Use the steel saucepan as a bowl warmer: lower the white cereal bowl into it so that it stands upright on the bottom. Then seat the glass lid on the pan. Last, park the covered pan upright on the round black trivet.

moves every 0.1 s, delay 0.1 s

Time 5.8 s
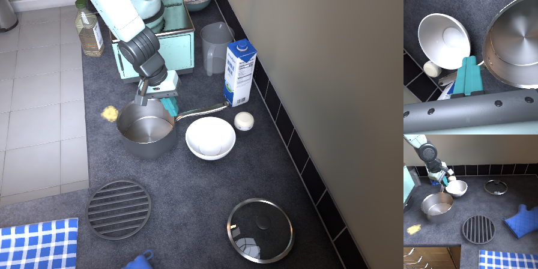C552 R480683410530595495406531514000e428556435

R504506491500490500500
R505509487500486500500
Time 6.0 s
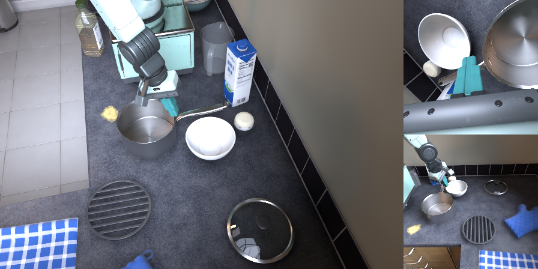C552 R481684408531595497405531507001e426559433

R506512485500483500500
R509518485500482500500
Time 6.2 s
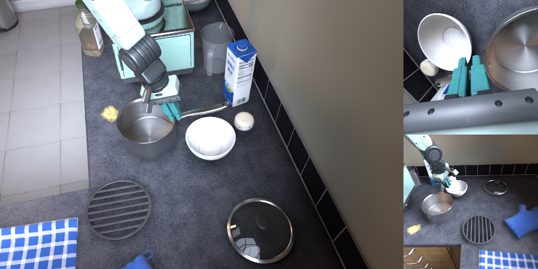C552 R482686405531595500405531498023e423564428

R510523486500483500500
R510524491500488500500
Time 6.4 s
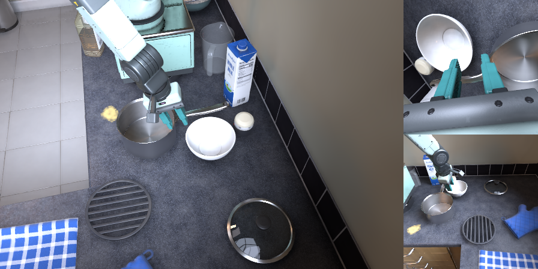C552 R485691401530595506406531482034e422572422

R507521497500495500500
R504512500
